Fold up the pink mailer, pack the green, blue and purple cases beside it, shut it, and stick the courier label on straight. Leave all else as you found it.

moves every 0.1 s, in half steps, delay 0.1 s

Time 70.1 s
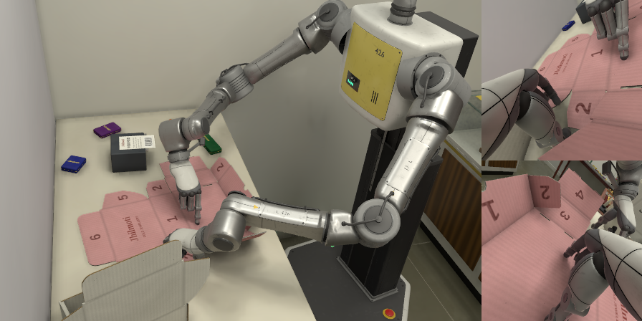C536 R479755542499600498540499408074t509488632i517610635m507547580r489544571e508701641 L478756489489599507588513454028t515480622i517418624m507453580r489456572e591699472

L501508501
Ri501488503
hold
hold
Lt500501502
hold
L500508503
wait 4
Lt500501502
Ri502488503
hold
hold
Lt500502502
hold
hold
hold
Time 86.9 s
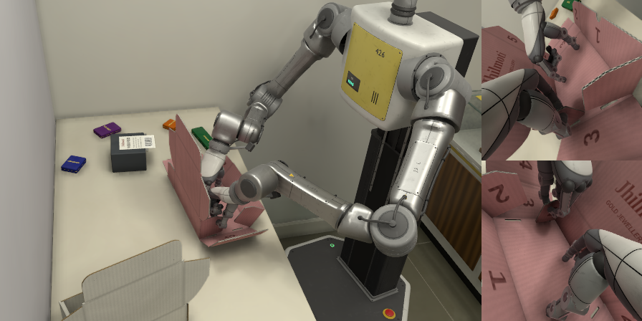C536 R493754555499600500450499414054t511502634i516598635m507547580r489543571e536725656 L499748519475595483554500416000t519455622i519442623m507452569r489454562e600697466

Rt501508501 Lt503474485i505525482
R500522503t501505500i499501500 Lt503474485
R504498501501498499500t501506500i500496499 L503506503t503474485
R504468504500498500500t502509496i500492495 L503508503t503474485
R500430518495510503500t502509493i500489492 Lt503474486
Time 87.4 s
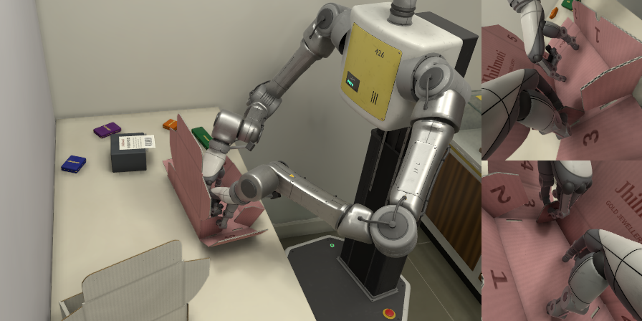C536 R493754555500600500450500413051t511505634i516598635m507547580r489543571e536725656 L499748520475595483555500416000t519456621i520442623m507451568r489454561e601698466

R497406540491522508500t501505495i500495495 Lt503474486
R495404551489526509500t501504495i500497496 Lt503474486
R491412556486528509500t501512498i502488498m500500499r500501499 Lt503474486
R476444567487526512500t500500499i500499499m500500501r500501500 Lt503474486
R462480576487524515500t499502501i500498500m500499500 Lt503474486
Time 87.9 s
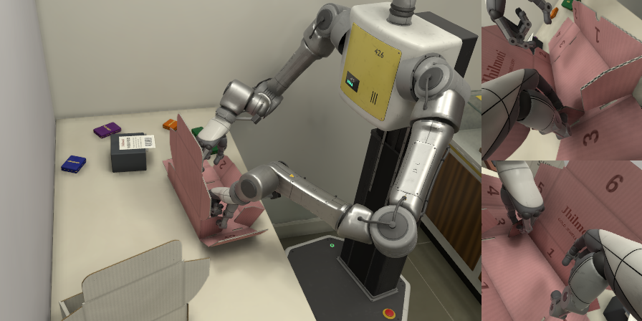C536 R491732564492599491436488424031t514518626i517583627m507547580r489543571e538725662 L499748520475595483555500416000t519456621i520442623m507451568r489454561e601698466

R451508585485524516500t500509499i501491497m500500497r500500498 Lt503474486
R446524585486524519500t500499500i500502500m500501500r500499500 Lt503474486
R441534570486522519500t499495498i499507500m500500501 Lt503474486
R439538548487520518500m500500502 Lt503474486
R436544518490516518500 Lt503474486
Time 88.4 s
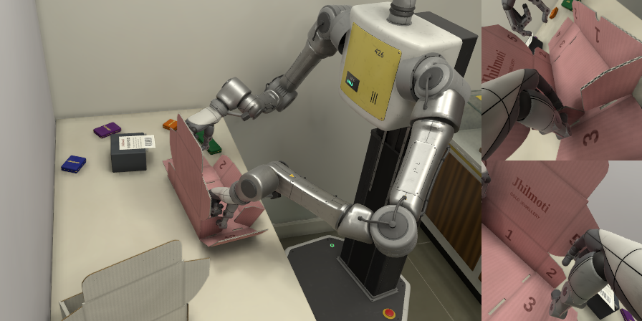C536 R475734586473594480424466445032t514518625i516584626m507547580r489543571e552727677 L499748520475595483555500416000t519456621i520442623m507451568r489454561e601698466

R440548492492514515500t500499500 Lt503474486
R462556480496512507500 Lt503474486
R484558475500510500500 Lt503474486
R496538483 Lt503474486
Lt503474486
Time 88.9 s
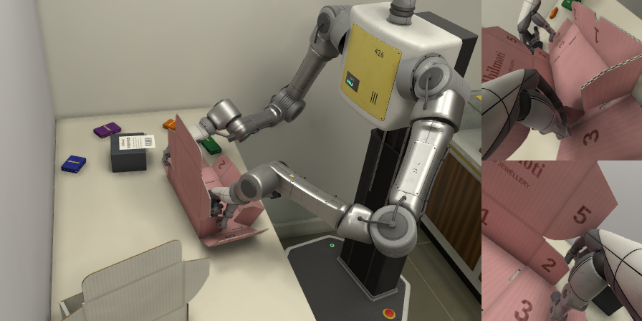C536 R464748583465591480420460455034t514516625i516586626m507547580r489543571e560733668 L499748520475595483555500416000t519456621i520442623m507451568r489454561e601698466

Lt503474486
Lt503474486
Lt503474486
Lt504474486
R517502502501502499500 Lt504474486
R543504506503502497500 Lt504474486
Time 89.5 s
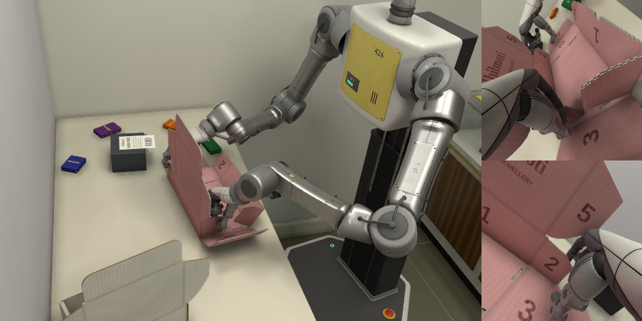C536 R464749583465591480420459455034t514516625i516586626m507547580r489543571e560733666 L499748520475595483555500416000t519456621i520442623m507451568r489454561e601698466

R562504502503502497500 Lt504474486
R566502492503504497500 Lt504474486
R561500476i501498500 Lt504474486
R554500460 Lt504474486
R544500448i501498500 Lt504474486
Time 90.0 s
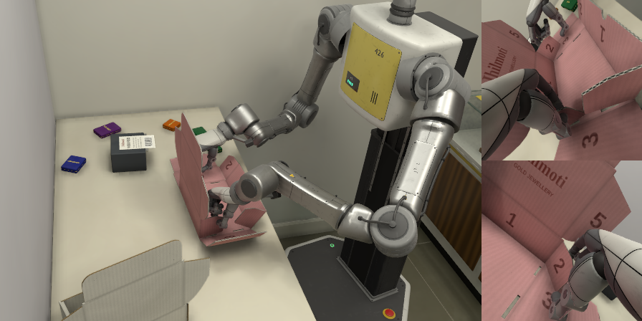C536 R480749581466593483418462457034t514516625i516586626m507547580r489543571e572736664 L499748520474595483554500416000t519456621i520442623m507451568r489454561e601698466

R530498441500500500500e494504465 Lt504474486
R519498437500502500500e466496475 Lt504474486
R505500437501502499500e453494475 Lt504473486
R501500448501500499500e457496476 Lt504472486i506525481
R500500473e474498487 Lt503472485
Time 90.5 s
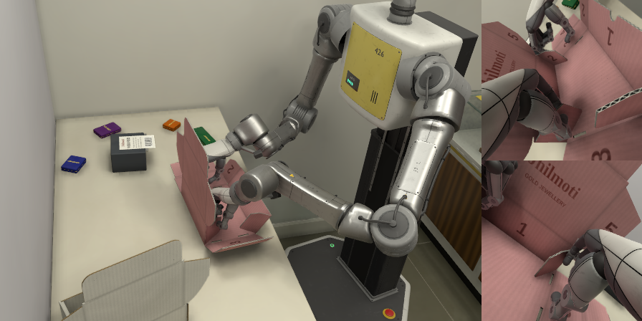C536 R485749567466593483416462460033t514516625i516584626m507547580r489543571e571737656 L499748519475595483555499417000t518458622i519441624m507451568r489454561e601697466

R506490505501506499500i501501500e498500493 Lt503472486i506526481
R519472530501522496500e505500497 Lt503473486
R523456537502530491500i501502500e483498495 Lt503473486
R518448532505530486500e458494481 Lt503473486
R513444522506530478500i500501500e447492461 Lt503473486i506525482
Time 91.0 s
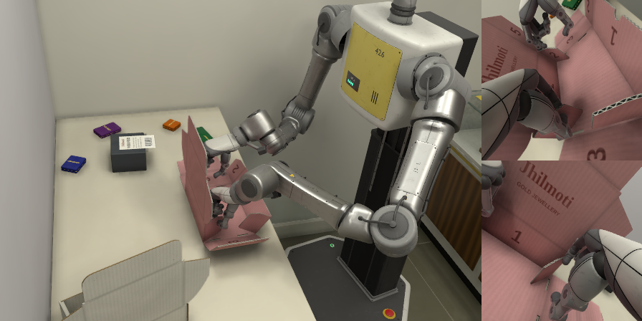C536 R489743571469594490409467474034t514516625i517585626m507547580r489543571e568737654 L499748520475595483555499417000t519457621i519442623m507451568r489454561e601698466

R518438513506530476500i499500500e443488444 Lt503473486
R522434506504530477500e454488422 Lt503473486
R523432501504532477500e467486404 Lt503473486
R520448499503524481500 Lt503473486
R511474499 Lt503473486
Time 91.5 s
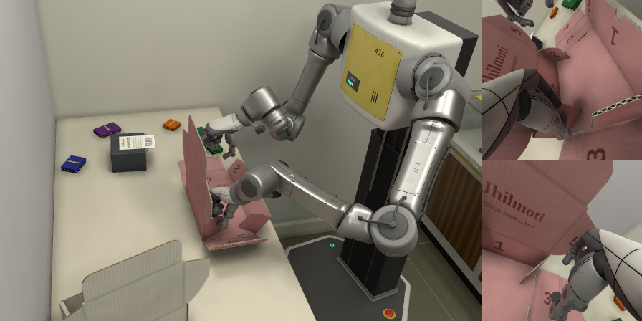C536 R495727573487599499401487500034t514516625i516585626m507547580r489543571e557734637 L499748520475595483555499417000t519457621i519442623m507451568r489454561e601698466

R503492503503504497500 Lt503473486
Lt503473486
R499500501 Lt503473486
Lt503473486
Rt500499501i500503501m500500501 Lt503473486
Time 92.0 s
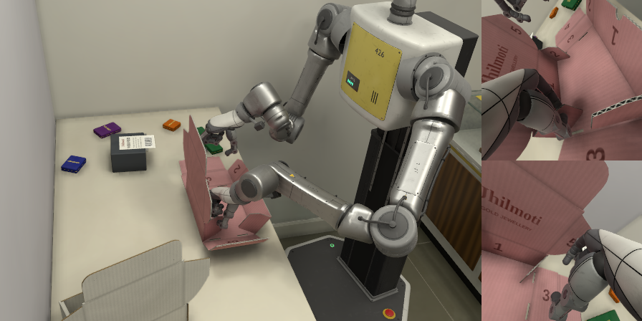C536 R496725573490599500401490503034t514516625i516585626m507547580r489543571e556733632 L499748520475595483555499416000t519457621i519442623m507451568r489454561e601698466

Rt497487505i500518500m499505512r500501506 Lt503473486
Rt494469505i504537495m498530535r498512531 Lt503473486
Rt493455494i506541490m499565536r497552549 Lt503473486
Rt495460485i508535486m501580516r498587532 Lt503473486
Ri505521489m502557498r501577506 Lt503473486
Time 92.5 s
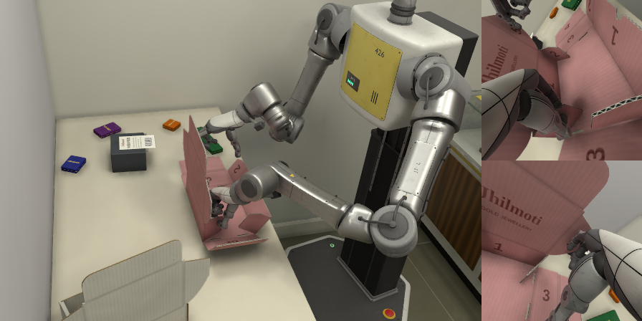C536 R496725573490599501401490503104t507475627i521628620m505595621r486575618e556733632 L499748520475595483555499416000t519457621i519442623m507451568r489454561e601698466

Rm501526494r503541490 Lt503473486
Rt500497496i501506496m500513495r502517492 Lt503473486
Rr501510494 Lt503473486
Ri501503498 Lt503473487
Lt503473487
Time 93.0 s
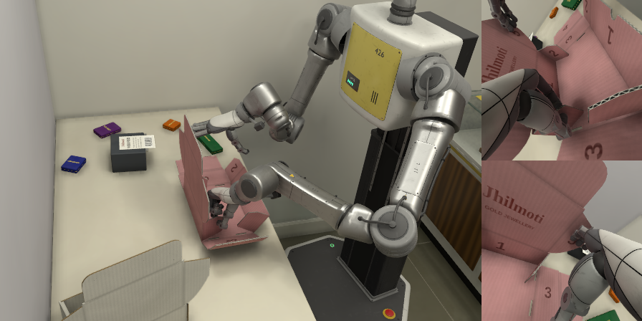C536 R496725573490599501401490503104t506461615i524643611m506642613r489642610e556733632 L499748519475595483555499416000t519457621i519442623m507451568r489454561e601698466

R503502503499500501500t500501501i501498503m500498503r500497503 Lt503473487
R512508505498504506500t500504503i500493507m500494506r500493507 Lt503474486
R520514507495508509500t501508506i500490509m500491508r500490509 Lt503474486
R523516507494510510500t501509509i500489510m500490509r500490509 Lt503474486
R523516507496512510500t501512509i500489509m500490509r500490508 Lt503474486
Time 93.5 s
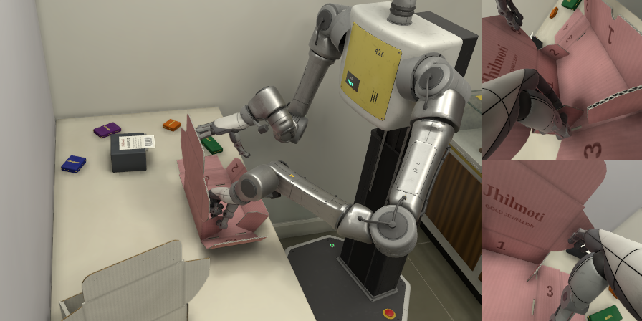C536 R498727574485599498401485507104t506466619i525635619m506635620r489634617e560735634 L499748520475595483555499416000t519456621i519442623m507451568r489454561e601698466

R520516507496512510500t501506505i500493505m500495504r500495504 Lt503474486
R520518507495510509500t500503502i500494504m500495504r500495504 Lt503474486
R523518507495510509500i500496503m500496503 Lt503474486
R523518507496510510500t500501500i500497502 Lt503474486
R522516506496510510500 Lt503474486
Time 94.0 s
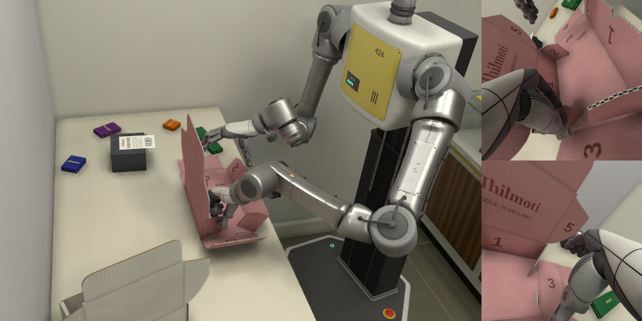C536 R504732575475597496405476518104t507475627i525624628m506625629r489625625e569737639 L499748520475595483555499416000t519456621i519442623m507451568r489454561e601698466

R520516507495510509500t500502500 Lt503474486
R523518507494510510500 Lt503474486
R520516507495510509500t499505502i500496501m500498500 Lt503474486
Rt500501500i500501500m501500500 Lt503474486
Rt500502501i500499501m500499500 Lt503474486
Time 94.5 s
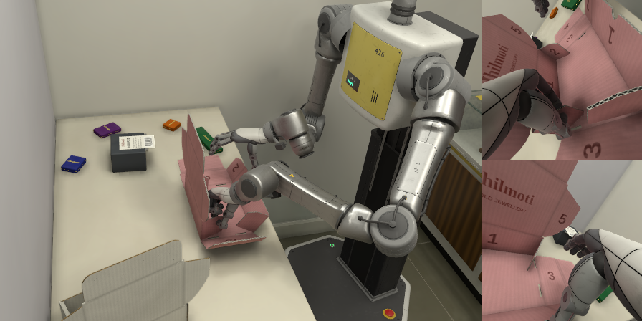C536 R509736577467594495409469527104t507478627i525622629m506623629r489624625e578739643 L499748520475595483555500416000t519456621i519442623m507451568r489454561e601698466

R500500500t499508503i500496502m500497501 Lt503474486
Rt500500499i500500499m500501500 Lt503474486
Lt503474486
Rm500502499 Lt503474486
Lt503474486
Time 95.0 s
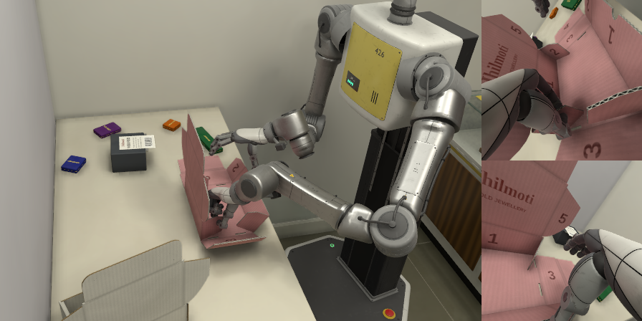C536 R509736577467594495409469528104t508481628i525622628m507623629r489624625e578739643 L499748520475595483555500416000t519456621i519442623m507451568r489454561e601698466

Ri500501500 Lt503474486
Lt503474486
Lt503474486
R500498503 Lt503474486
R502498504 Lt503474486
Lt503474486
Lt503474486
Lt503474486
Lt503474486i506524483
L501504501t503474486
L501502501t503474486
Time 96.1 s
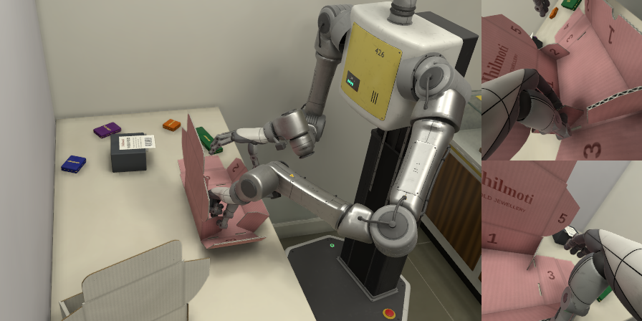C536 R509736577467594495409469528104t508479627i525624628m507624629r489624625e578739643 L499748520475595483555500416000t519456621i519442623m507451568r489454561e601698466

Lt503474486
L500500503t503474486
Lt503474486
Lt503473486
Lt503473486
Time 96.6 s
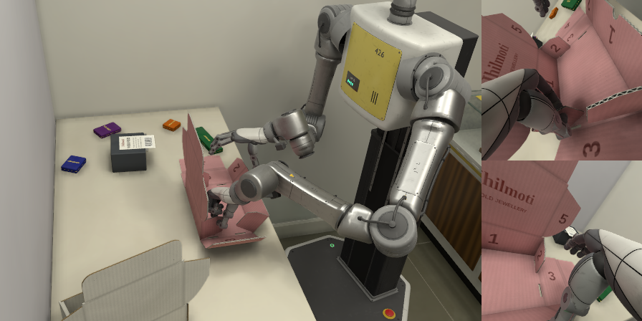C536 R509736577467594495409469528104t508479627i525624628m507624629r489624625e578739643 L499748520475595483555499416000t519456621i520443623m507451568r489454561e600697466

Lt503473485
Lt503474485
Lt503474485
Lt503473485
R505502497499502501500e496500496 L501502501t503473486
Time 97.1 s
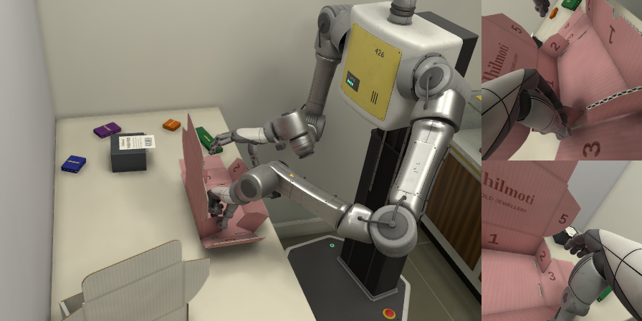C536 R509736577467594495409469528104t508479627i525624628m507624629r489624625e578739643 L499748520475595483555499416000t519456621i520443623m507451568r489454561e600697466

R523506486500512503500e507502474 L501506501t503473486
R535510475501520501500e521500455 L500508503t503473485
R531514471502520504500 L501512501t503473486
R515518474503516505500 L501514501t503473486
R489522482503510505500 Lt503473486i505524484
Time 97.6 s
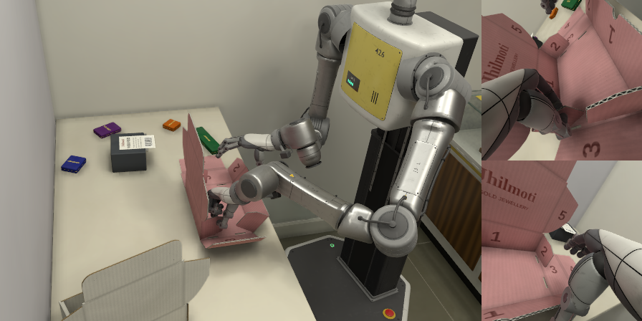C536 R515738572464593500414467538104t508479627i525624628m507624629r489624625e582738636 L499748520475595483555500416000t519456621i520442623m507451568r489454561e601698466

R468520491 L500514503t503473486
R461510495497498495500 Lt503473486
R464498495494496489500 Lt503474486i505524483
R466492494493496486500e469496486 Lt503474486
R467492495495496488500e458494490 Lt503474486
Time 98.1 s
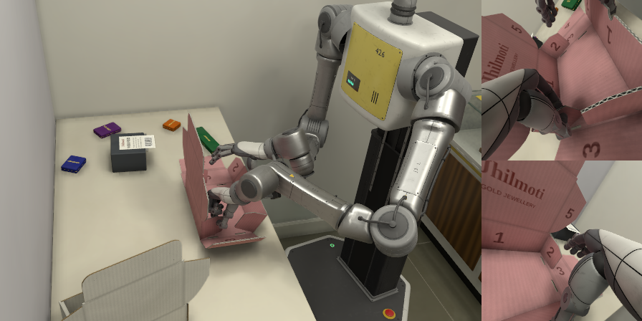C536 R508742569466594500414469541104t508479627i525624628m507624629r489624625e579738632 L499748520474595483555500416000t519456621i520442623m507451568r489454561e601698466

R469494496495498488500e464494489 Lt503474486
R476496497495498490500 Lt503474486
R487498499 Lt503474486
Lt503473487
R499498501500500500500 Lt503473487
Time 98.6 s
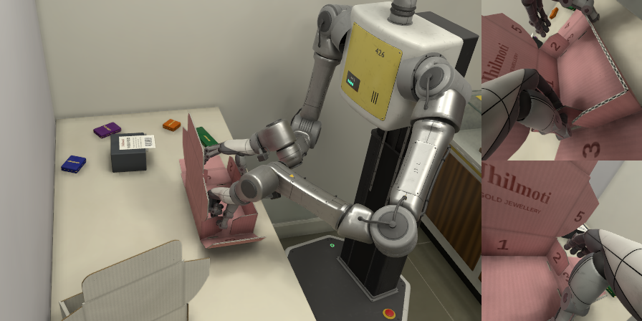C536 R502741567475597496411479540104t508479627i525624628m507624629r489624625e572737629 L499748520475595483555500416000t519456621i520443622m507451568r489454561e601698466

Rt500499500 Lt503473486
R499502501499500499500 Lt503474486
R497508503498500496500t500500501 Lt503473486
R497512503498500493500 Lt503473486
R497512503 Lt503473486
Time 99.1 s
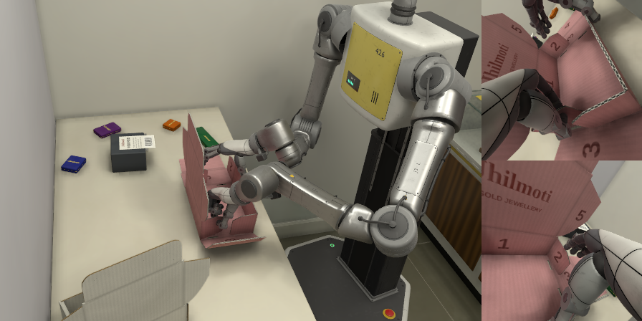C536 R502742567477597495410481540104t507477627i525624628m507624629r489624625e572737629 L499748520474595483555500416000t519456621i520443623m507451568r489454561e601698466

R497510503 Lt503473486
R498508509t500502501 Lt503473486
R498506511t500503501 Lt503473486
R498506509 Lt503473486
R498508506t500503501i499499500m500499500r500498501 Lt503473486
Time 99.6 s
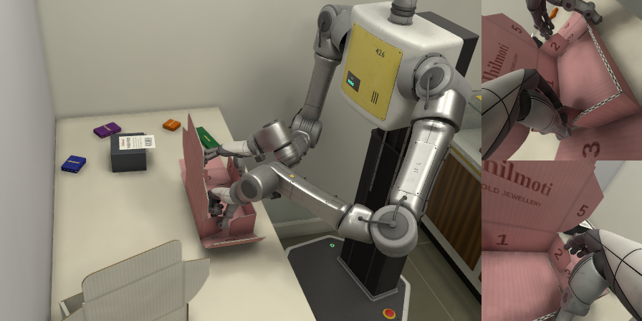C536 R501744568478597495410482540104t507478627i526624628m507624629r489624625e572737630 L499748520474595483555500416000t519456621i520443623m507451568r489454561e601698466

Rt499505502i499497501m500498500r500495503 Lt503473486
Rt499505502i499496502m500498501r500495503 Lt503473486
Rt499504502 Lt503473486
Rt499503501 Lt503473486
Rt499503501 Lt503473486
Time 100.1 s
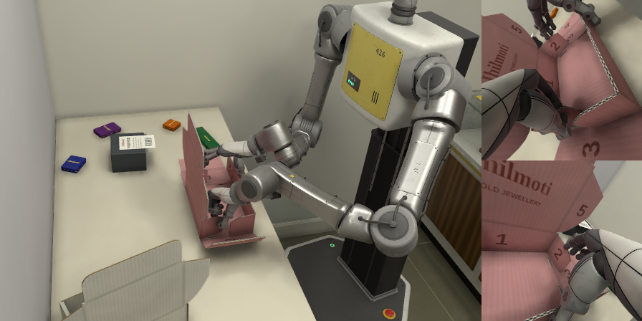C536 R501744568477597495410481540104t508481628i526624628m506622629r489619628e573737631 L499748520474595483555500416000t519456621i520443623m507451568r489454561e601698466

Rt499503501 Lt503473486
Rt499502500 L501510501t503473486
Rt500505501i499493504m500496502r500496502 L501506501t503473486
Rt500505501 L501502501t503473486
Rt499504501 L500500503t503473486
R500508503498500496500t499502500r499498501 Lt503474486
Rt499500500m500499501 Lt503474486
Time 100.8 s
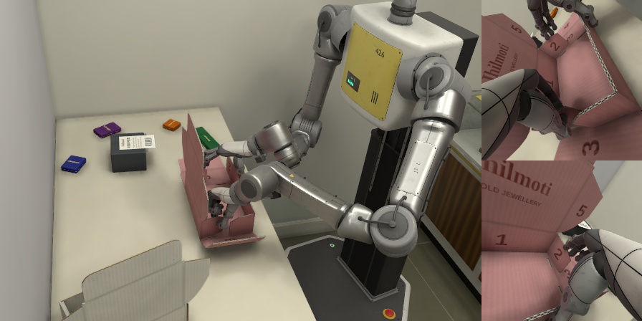C536 R501744569477597495410480540104t508485629i526623629m506619631r489615630e573737631 L499748520475595483555500416000t519456621i520443623m507451568r489454561e600698466

Ri499494502 Lt503474486
Rt499499500 Lt503474486
Lt503474486
Lt503474486
Rt500499499 L501500501t502481491i503518489
L504500496t501494498i501506497
Ri499494503 L505500488t500501500i499500500
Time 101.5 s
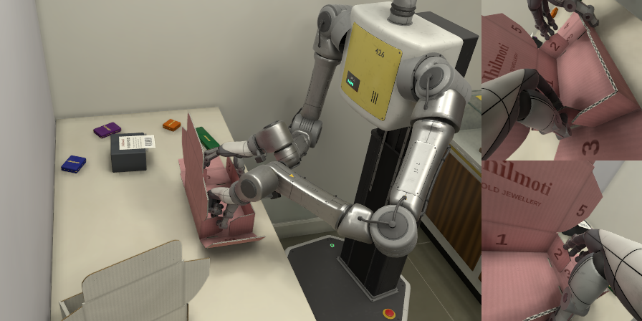C536 R501744569476597495410480540104t508484629i526624629m506619632r488614631e573737631 L499748519475595483554500416000t519456622i520443623m507451568r489454561e600697466

Rt500499500 L506500484i500499500
L503496484t500501500i500499500
L502478489t500501500i500499500
L501460496t500503500i500497500
L500448503t499508500i499493500m500501504r500501503
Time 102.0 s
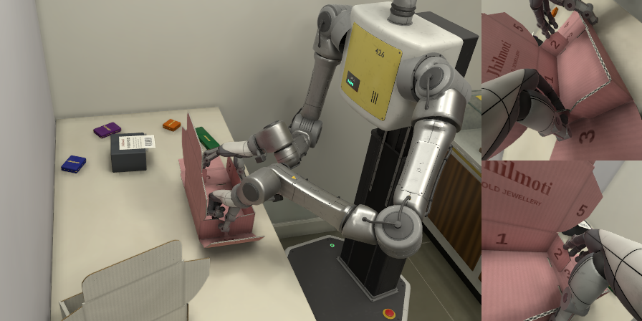C536 R501744569476597495410480540104t508482628i526624629m506619632r488614631e573737631 L500746516475595483554500416000t518458622i520440624m507451568r489454561e602695463

L500444503t498509500i498490500m500502507r500502506
Ri498494502 L505444497504500496500i499493500m499502508r500503507
L514446493511498491500m499500506r500501506
L523450483517498483500m500500504r500500504
L530452478523498477500r500500503
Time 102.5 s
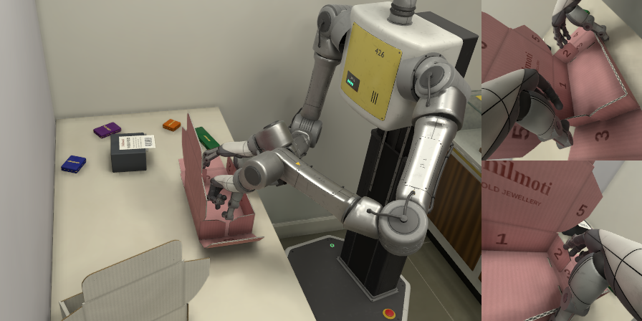C536 R501744569476597495410480540104t508482628i526624629m506620632r488614631e573737631 L502732515478597487555501416010t517468622i518430623m507453577r489457568e602687459

L534452477525496474500m500500502
L531456480523496475500
R500506503 L519474488513498485500
L507490498
L500498503
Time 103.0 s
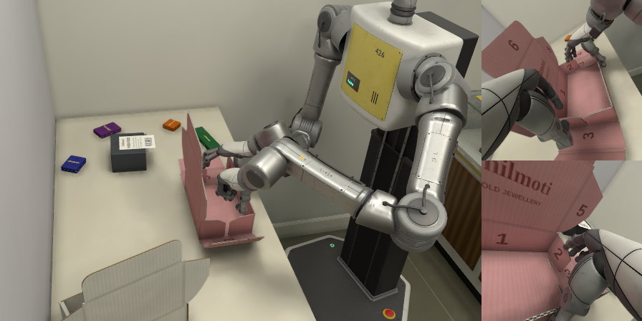C536 R501744568476597495410480540104t508482628i526624629m506620632r488614631e573737631 L510721510496600505558506419010t517468622i518430623m507453580r489457571e605677452

hold
hold
hold
L502498504
L502496507
L502496507
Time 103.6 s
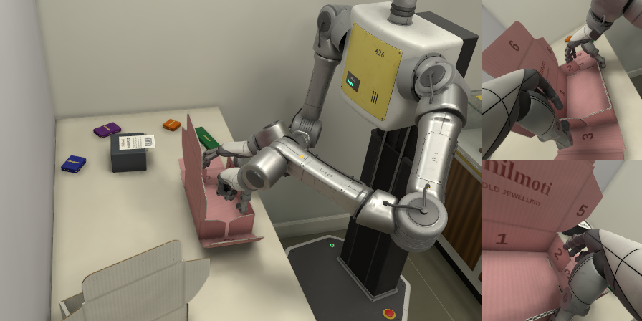C536 R501744569477597495410480540104t508482628i526624629m506620632r488614631e573737631 L510721510496600505558506419010t517468622i518430623m507453580r489457571e605677452

hold
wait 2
Lt499503503i498496504
Lt497513510i497484511
Lt494528512i498469511
Lt494535507i499467505
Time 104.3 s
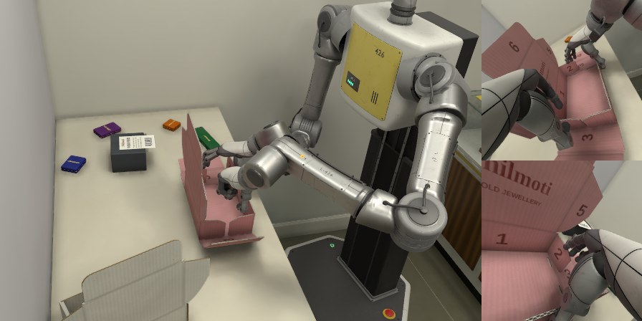C536 R501744569477597495410480540104t508482628i526624629m506620632r488614631e573737631 L510721511496600505558506419014t516470624i517426627m507453580r489457571e605677452

Lt496526501i501481500
Li501491498
Lt499506498
hold
Li500499500
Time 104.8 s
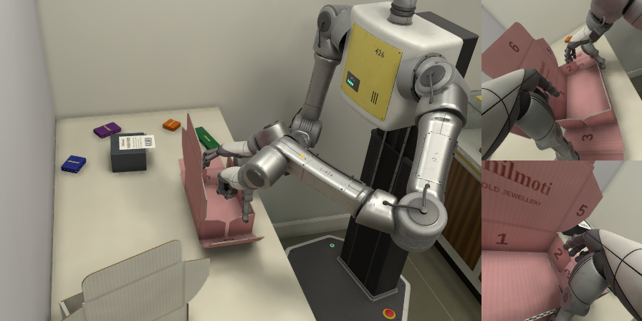C536 R501744569477597495410480540104t508482628i526624629m506620632r488614631e573737631 L510721511496600505558506419071t509508633i516389634m507453580r489457571e605677452

hold
Lt500499501i500502501
L508502485504492498500t501493501i500509501
L520508459513482498500t502489501i500512501
L530512441517474499500t502490500i500512500
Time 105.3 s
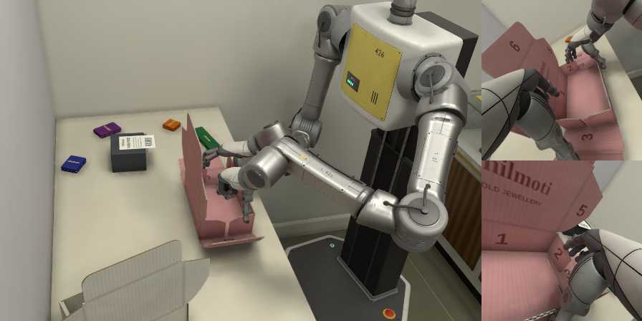C536 R501744569477597495410480540104t508482628i526624629m506620632r488614631e573737631 L510721510497600506558507419073t509510633i516389635m507453580r489457571e606677452

L533512436518472497500t501494500i500510500
L532512440517472496500i500510500
L529512440515472498500t500498499i500510500
L530512439515472498500t501494500i500505500
L532514440517472496500t502491500i500504500
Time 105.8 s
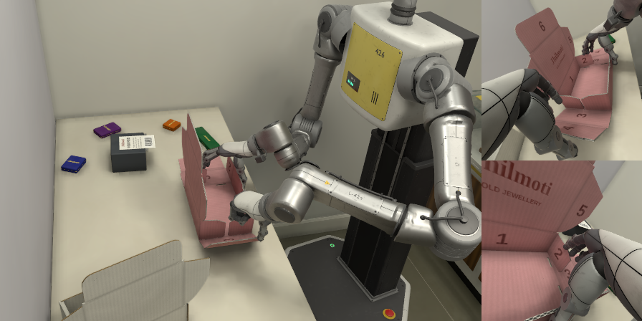C536 R501744569477597495410480540104t508482628i526624629m506620632r488614631e573737632 L519724493495597522578517440050t511498634i516411635m507453580r489457571e625678448

L524510457513480498500t502490500i500502500
L510504482t500496500i500506500
L501498499500498500500t501482499i502520497m500500498r500499498
Lt500499500i500499500m500500501r501500500
Lt500499500m500500501r500500501
